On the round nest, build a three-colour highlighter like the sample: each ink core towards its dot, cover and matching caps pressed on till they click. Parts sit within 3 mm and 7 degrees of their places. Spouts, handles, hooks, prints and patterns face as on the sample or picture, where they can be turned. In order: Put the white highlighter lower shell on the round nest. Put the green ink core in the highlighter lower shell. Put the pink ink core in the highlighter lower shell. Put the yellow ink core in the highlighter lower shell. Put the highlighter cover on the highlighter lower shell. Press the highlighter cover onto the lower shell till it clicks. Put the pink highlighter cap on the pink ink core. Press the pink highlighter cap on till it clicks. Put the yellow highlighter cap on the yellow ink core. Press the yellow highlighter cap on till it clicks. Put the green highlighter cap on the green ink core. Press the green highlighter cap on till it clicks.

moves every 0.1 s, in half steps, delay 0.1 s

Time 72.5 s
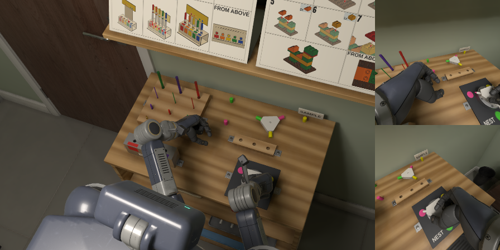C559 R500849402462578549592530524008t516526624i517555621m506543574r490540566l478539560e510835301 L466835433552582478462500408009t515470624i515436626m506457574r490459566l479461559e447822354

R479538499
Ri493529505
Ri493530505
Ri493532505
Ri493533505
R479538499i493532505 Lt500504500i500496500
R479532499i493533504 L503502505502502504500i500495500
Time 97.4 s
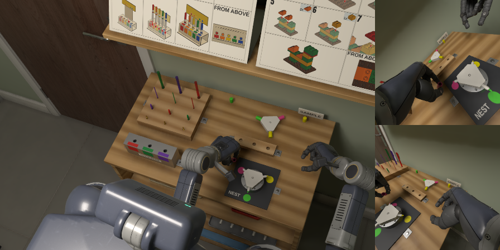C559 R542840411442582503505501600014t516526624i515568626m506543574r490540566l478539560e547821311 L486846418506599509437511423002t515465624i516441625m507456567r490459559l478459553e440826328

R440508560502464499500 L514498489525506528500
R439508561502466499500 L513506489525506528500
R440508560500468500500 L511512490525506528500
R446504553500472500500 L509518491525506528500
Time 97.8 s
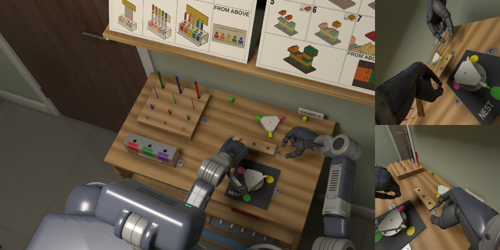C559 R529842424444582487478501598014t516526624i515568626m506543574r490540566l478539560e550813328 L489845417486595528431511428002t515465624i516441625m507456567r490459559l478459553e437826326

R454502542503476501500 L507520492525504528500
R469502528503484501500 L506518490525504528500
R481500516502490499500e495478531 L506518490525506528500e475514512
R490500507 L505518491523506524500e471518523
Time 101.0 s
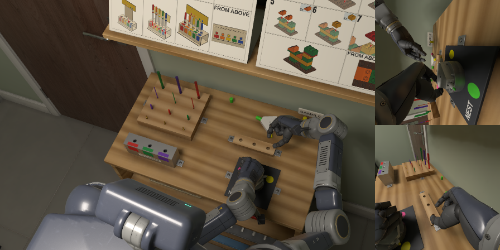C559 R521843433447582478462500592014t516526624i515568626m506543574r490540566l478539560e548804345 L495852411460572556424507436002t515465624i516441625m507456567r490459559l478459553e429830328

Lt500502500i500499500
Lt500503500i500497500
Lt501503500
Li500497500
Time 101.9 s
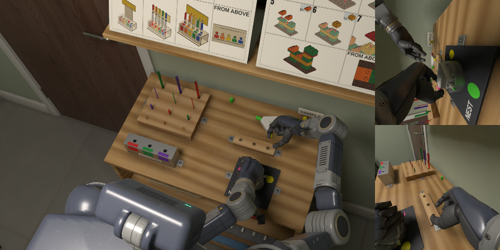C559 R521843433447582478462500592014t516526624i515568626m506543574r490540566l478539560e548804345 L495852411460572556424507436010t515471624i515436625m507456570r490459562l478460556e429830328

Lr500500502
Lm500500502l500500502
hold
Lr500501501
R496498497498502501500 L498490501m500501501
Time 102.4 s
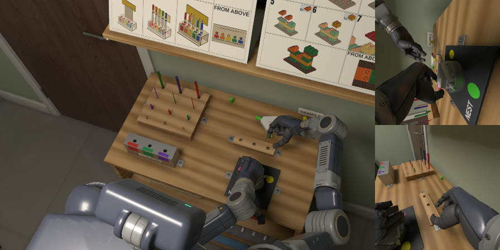C559 R521843433447582478462500592014t516526624i515568626m506543574r490540566l478539560e548804345 L495852411460572556424507436011t515471624i515434625m506456573r490459565l479461559e429830328

R494498492497506499500 L495476503
R489500481496514500500 L493470504496500495500
R481498469493522499500 L491476504486500489500
R475496463491528500500 L489482505478500482500
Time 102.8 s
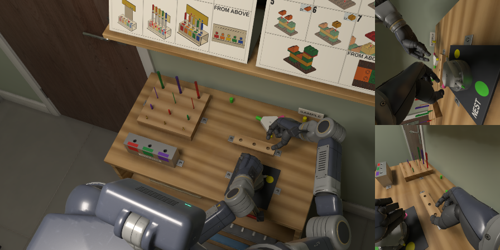C559 R519844430445581480469503595014t516526624i515568626m506543574r490540566l478539560e548807341 L494848412461575554424507436011t515471624i515435625m506457574r490460566l479461559e430830328

R472494460489532501500 L487488506473502477500
R472492460489534501500 L486492507471502476500
R472490460488534499500 L486496509469502477500
R472490460488532499500e488526452 L486498509468502476500e524492504
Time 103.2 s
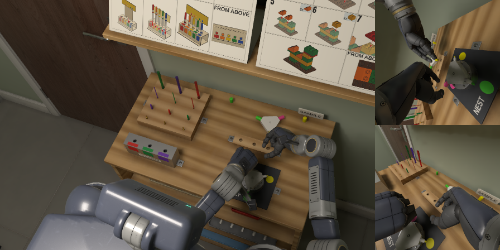C559 R514842422441580488493510599014t516526624i515568626m506543574r490540566l478539560e547816328 L492846413475590537424506435011t515471624i515435625m506457574r490460566l479461559e432829328

R471490459489532501500e485524456 L486500507470500475500
R471490459489534501500 L487500506471500476500
R471490459487534502500 L487500506471502476500
R472494460487532502500 L486502507470502475500
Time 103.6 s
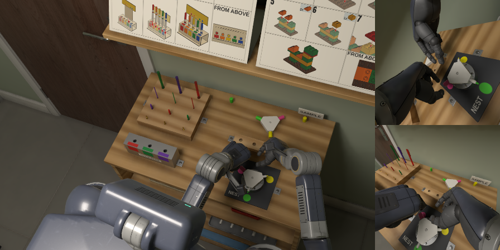C559 R508840414439579497518518597014t516526624i515568626m506543574r490540566l478539560e543822318 L491847414492599515424504435011t515471624i515435625m506457574r490460566l479461559e436828330

R469496459488532499500 L486504507470502475500
R471502459488532499500 L488504508470502475500
R472508460488532499500 L487504506469502477500
R477514467489530501500e457520476 L487504506469502477500e534484528
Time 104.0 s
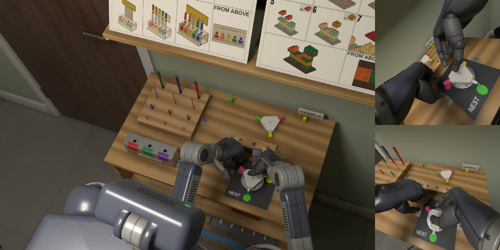C559 R502840405439579505541526587014t516526624i515568626m506543574r490540566l478539560e534828311 L489848415511599492424503435011t515471624i515435625m506457574r490460566l479461559e440826334

R481518474491526500500e461516479 L487506506470500475500
R487518482493520499500 L489506505470500475500
R492514488496512500500 L489508505471502476500
R496512495497506499500 L489508505471502476500
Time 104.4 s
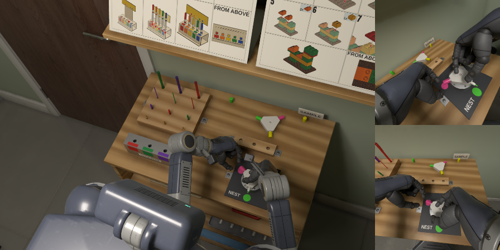C559 R499844401441580512556531577014t516526624i515568626m506543574r490540566l478539560e524832306 L487849415528591470424502435011t515471624i515435625m506457574r490460566l479461559e446824341

R497510499 L488510503469502477500
R499512498 L490510503469502477500
R499516498500500500500 L492510502471502476500
R499516498 L494510501473502477500
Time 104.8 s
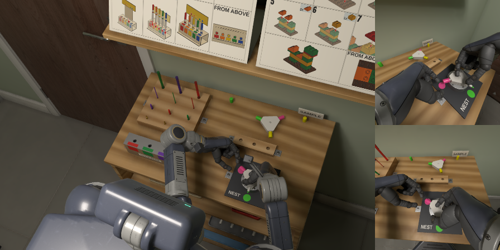C559 R499846401441580512558531576014t516526624i516566626m506543574r490540566l478539560e521833304 L486851416543575450423501436011t515471624i515435625m506457574r490460566l479461559e449821350

R496518497i499502500 L496510500474500479500
R496518497 L497508499480500485500
Ri498506501 L497504499487500491500e506492517
L497502499493500495500
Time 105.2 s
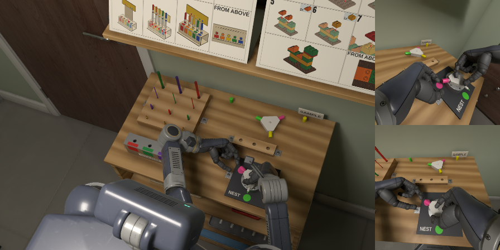C559 R499847402441580514558529576011t516526624i517562624m506543574r490540566l478539560e519834303 L486852415551559438423500436011t515471624i515435625m506457574r490460566l479461559e449820356

Ri497508502 L499500498
hold
Ri496509502
Ri496510502
Ri496511502
R495514494i496512502
Ri496513502 L502500499
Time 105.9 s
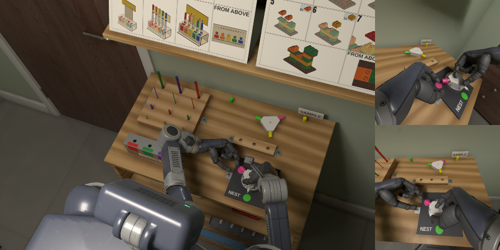C559 R499847402441580514558529576012t516526624i516563624m506544574r490540566l478539560e519834303 L485852415552557437423500436011t515471624i515435625m506457574r490460566l479461559e450819358

hold
Ri496513502
Ri496514502
hold
Ri496515503 L499498498
L501500493
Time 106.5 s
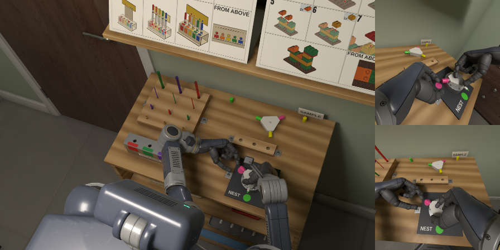C559 R499847401441580514558529576012t516526624i516564624m506544574r490540566l478539560e519834303 L486852415552557437423500436011t515471624i515435625m506457574r490460566l479461559e450819358

Ri495516503 L504502489
Ri495518502 L506502490
L505500493
R496518497494500501500i495519501
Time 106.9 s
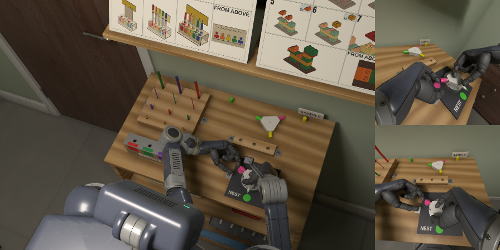C559 R499847401441580514558529576012t516527624i515564625m506544574r490540566l478539560e519834303 L487852413552557437423500436011t515471624i515435625m506457574r490460566l479461559e450820356

L501498497
R497518495i495520501 L504498494
L507498488
R499518494i495521501 L509500482
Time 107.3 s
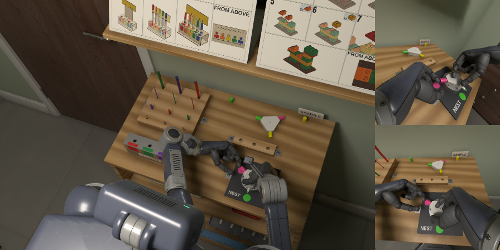C559 R499847401441580514558530576013t516527624i515565625m506544574r490540566l478539560e519834303 L487852413553557437423500436011t515471624i515435625m506457574r490460566l479461559e450820355

R501518493i496521501 L514500478
R501516493 L518502473
R502516490i496522502 L521502470
L525500468
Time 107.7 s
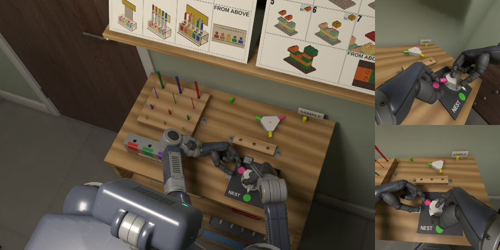C559 R499847401441580514558530576013t516527624i515565624m506544575r490540566l478539560e519834303 L487852412554558439425500434011t515471624i515433625m506457574r490460566l479461559e450820352

Ri495522502 L525500465i500503500
hold
Ri495522501 Li501504500
L528502466i501505500
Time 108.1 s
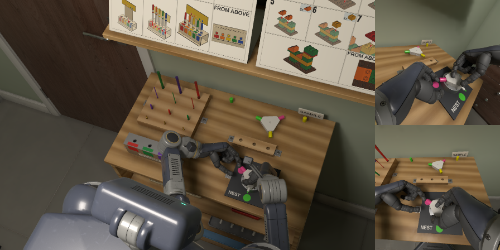C559 R499846401441580514558529576013t516526624i515566626m506544574r490540566l478539560e518834302 L487852412555558441426501432012t515471624i514432625m506457574r490460566l479461559e450821350

Li501506500
Ri495523500 L527502469t500502500i501504500
R502520495 L521502479i501505500
R501520497 L511502490
R501520497 L504502503
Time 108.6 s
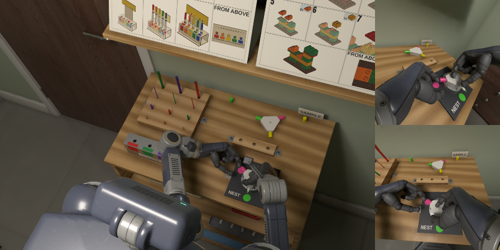C559 R499846401441580514558529576014t516526624i515567625m506544574r490540566l478539560e518834302 L487852412555558440426500433013t515473624i515433625m506457574r490460566l479461559e450820351

R500520500 L499502512i501503500
L506502517
L514502520i500499500
L520500513
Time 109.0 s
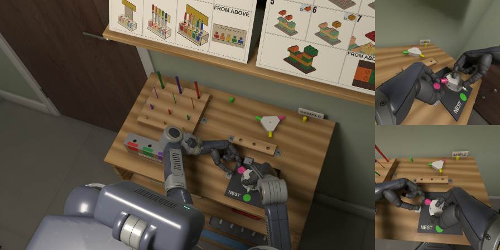C559 R499846401441579514558529576014t516526624i515567625m506544574r490540566l478539560e519834303 L488852414552557437423500436012t515473624i516436626m506457574r490460566l479461559e450820357

L518500500i499498500
Ri494523501 L520500486i499498500
L520500477
L513500485
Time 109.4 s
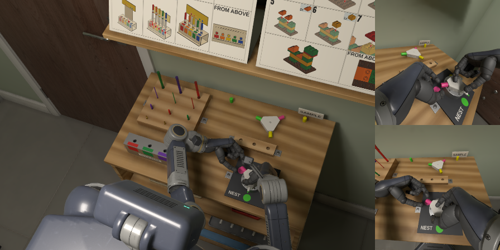C559 R499847401441580514558529576014t516526624i515567625m506544574r490540566l478539560e520834303 L492852415552557437423500436013t515473624i515435626m506457574r490460566l479461559e451819357

Li500499500e507496496
L500500500
Lt500497500i500505500
Lt500496500
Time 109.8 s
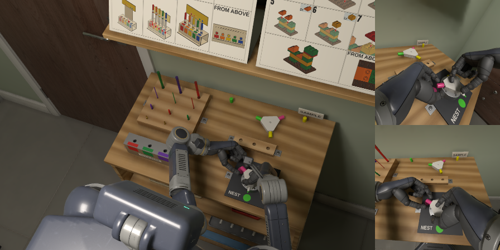C559 R499846401441580514558529576014t516526624i515567625m506544574r490540566l478539560e520834303 L493852413552557437423500436013t515473624i515434626m506457574r490460566l479461559e452819355

Li500506500
Lt500496501i501506500
Ri495523501 Lt500497500i500501499
Lt500496500
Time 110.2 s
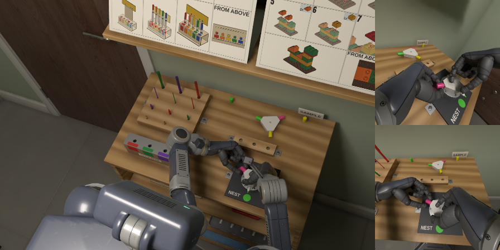C559 R499846401441580514558529576014t516526624i515567625m506544574r490540566l478539560e520834303 L493852413552557437423500436007t515469624i515439626m506457574r490460566l479461559e452819355

Lt500495500i500500499
hold
Lt500496500i500499500
Lt500499500i500501500
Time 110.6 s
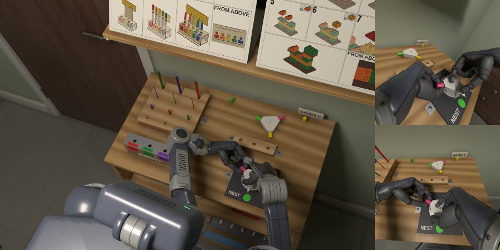C559 R499846401441580514558529576014t516526624i515567626m506543574r490540566l478539560e520834303 L493852413552557437423500436002t515465625i515438625m506457574r490460566l479461559e452819355

Ri495523500 Lt500499499l500500499
L499500503m500500499r500500499
L497500504i500502499
Ri495524500 L495500504
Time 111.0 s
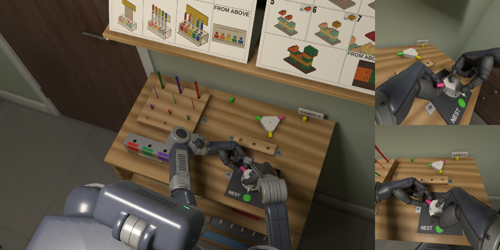C559 R499846401441580514558529576014t516526624i515567626m506543574r490540566l478539560e520834303 L493852413552557437423500436002t515464624i515438626m506457574r490460566l478461559e452819355

L496500506m500500499
hold
hold
hold
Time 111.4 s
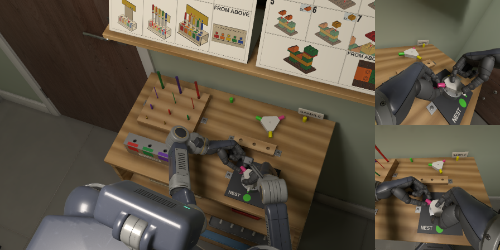C559 R499846401441580514558529576014t516526624i515567626m506544574r490540566l478539560e520834303 L493852414552557437423500436002t515464624i515438625m506456573r490460565l478461559e452818356

hold
hold
L497502504
Lr500500499
Ri495524500
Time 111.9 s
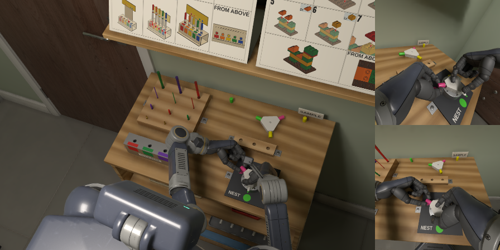C559 R499846401441580514558529576014t516526624i515567626m506544574r490540566l478539560e520834303 L492852414552557437423500436002t515464624i515438625m506456573r490460565l478461559e452818356

hold
hold
R499506498 L492498511t500499500i500501500
R498494496 L485496519t500499500i500501500
R500494500 L487496515t500502500i500499500e482510513
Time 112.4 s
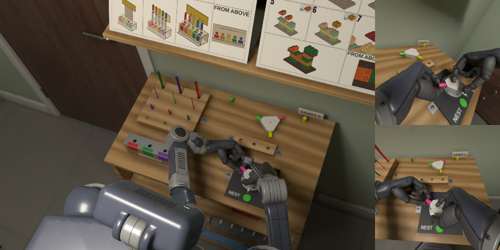C559 R498846401441580513558530576015t516526624i515570626m506544574r490540566l478539560e520834304 L492852415552557437423500436003t515465624i515438625m506456573r490460564l478461558e452818357

Ri497515499 Lt500507500i500495500m500500501r500500501e466524499
Li500496500l500500501e457530494
Ri498511499 Lt500505500e458528496
Ri498508499 Lm500500501r500500501e458524500
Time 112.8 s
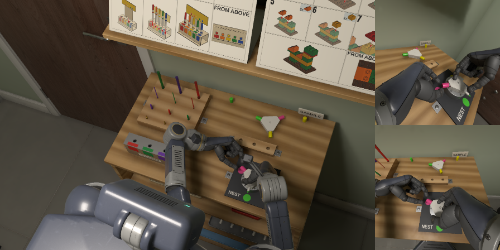C559 R498845401441580512558531576021t516526624i513581626m506544574r490540566l478539560e522833305 L490852417552558437423500436008t515469624i516436625m506456573r490460565l478461559e446823358

Ri499505499 L500500500t500501500l501500500e458522500
Ri499502500 Ll501500500e459520502
Ri499500500 Le462518503
Ri500498500 Le464514504
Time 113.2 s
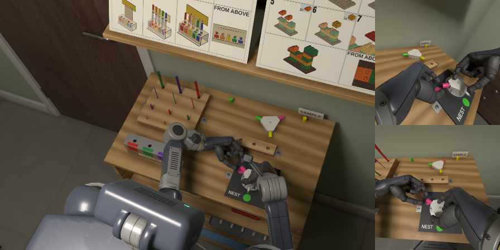C559 R498845401441580512558531576021t515526624i513581626m506544574r490540566l478539560e522833305 L490852417552558437423500436010t515471624i516435625m506456574r490460566l479461559e437827358

R500498500499498498500t500499500i502497500 L497496499503496501500e465514497
R505482506501492493500i502491500 L496488500506486504500
R512468516504484485500t500510498i502488499m500500499r500500499l501500499 L497478499509476505500
R521470525507478479500t502527491i503473493m500500497r500500497l501500497e569470542 L500472496512470505500
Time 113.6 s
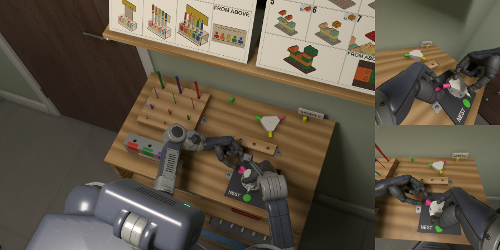C559 R499843402443581511557529577020t515526624i514578626m506543574r490540566l478539560e525832307 L490851417554560441426500433011t515471624i516435625m506456574r490460566l479461559e429831356

R527478532508476476500t500498500i500495499m500500501r500499500l501500500 L503472492514468506500
R527486533507474474500t499490502i499502501m500500501r500500501l500500501 L506474490515468508500
R526490536509474473500 L509476487513468509500
R526492536509474473500 L512478483512468507500
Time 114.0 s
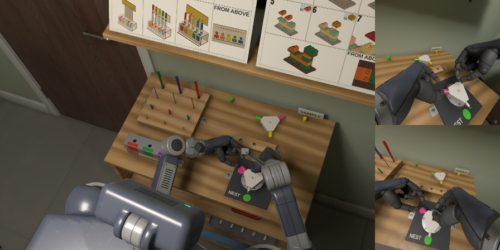C559 R505839408456590506546516587006t516533623i516564624m506543574r490540566l479539559e538826315 L491845417562568461443504418011t515471624i516435625m506456574r490460566l479461559e420834346

R526494536509474473500 L515480481514468506500
R528498535509474473500 L517484480514470506500
R528500535507474474500e531470523 L519486480512470507500
R528500535507476474500e528470522 L520490477512468507500
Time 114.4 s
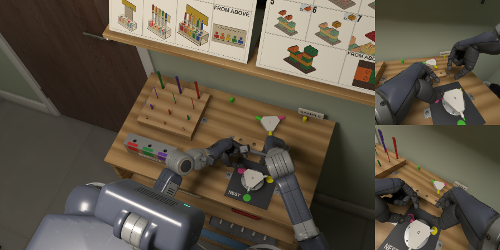C559 R512838416474596505529503596015t515526624i515568625m506543574r490540566l479539560e545820321 L495841414565574483464511407011t515471624i516435625m506456574r490460566l479461559e408836340

R528502535509476473500e522474518 L520494477514468506500
R526502534509474473500 L521500479514468506500
R527504533509474473500 L521504479512468507500
R527506533509474473500 L518512482512466507500
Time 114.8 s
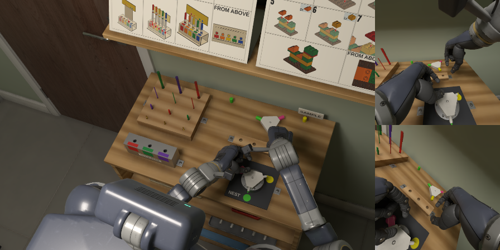C559 R519839424493599508510493599015t515526624i515568625m506543574r490540566l479539560e551814326 L499840410562578506485519403011t515471624i516435625m506456574r490460566l479461559e403835340

R527506533507474474500 L514516487514468506500
R527506533507474474500 L508516489512474507500
R527508532509476473500 L505514493509480505500
R527508532509476473500 L500510496506486504500
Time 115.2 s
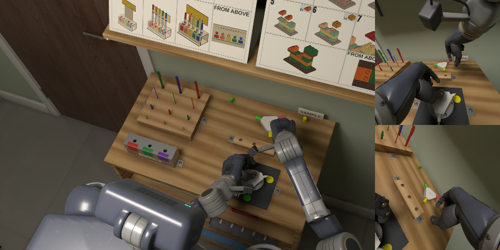C559 R526840432510599514488488598015t515526624i515568625m506543574r490540566l479539560e554809329 L503843408554580526506528404011t515471624i516435625m506456574r490460566l479461559e406836341

R527510532509474473500e515474513 L498506496505492502500
R527510532509474473500 L499506498502496499500
R529512532509474473500 L497508499500498500500
R527514532507474474500 L497512499
